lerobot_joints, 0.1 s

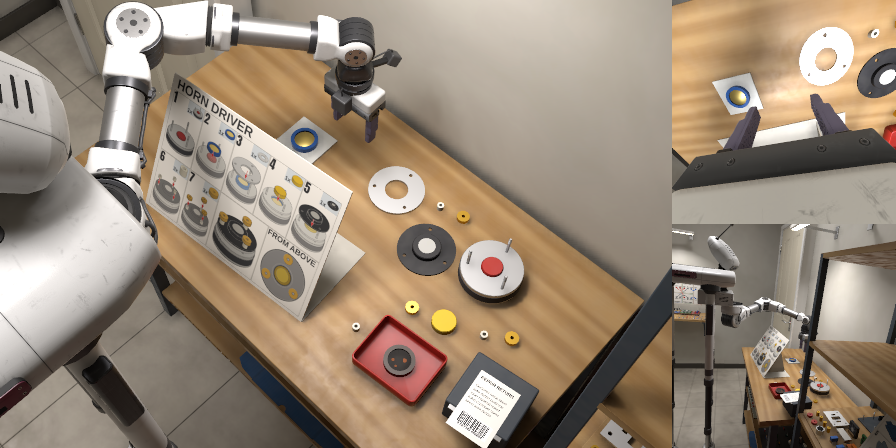R joints -49 104 100 95 77 79 -46, 777 18 955, 0 0 -100, 3 -100 0, 71. Torso joints 675. Base. Camera 62 -655 2195, 36 37 -85, 70 -72 -1
{"j1.pos": -48.7, "j2.pos": 104.4, "j3.pos": 99.9, "j4.pos": 95.4, "j5.pos": 76.6, "j6.pos": 79.1, "j7.pos": -46.2, "grip.pos": 65, "t1.pos": 674.9, "forward.pos": 0.0, "left.pos": 0.0, "turn_left.pos": 0.0}

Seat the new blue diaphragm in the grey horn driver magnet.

{"j1.pos": -53.0, "j2.pos": 102.2, "j3.pos": 102.3, "j4.pos": 94.4, "j5.pos": 78.9, "j6.pos": 77.2, "j7.pos": -40.9, "grip.pos": 65, "t1.pos": 674.9, "forward.pos": 0.0, "left.pos": 0.0, "turn_left.pos": 0.0}
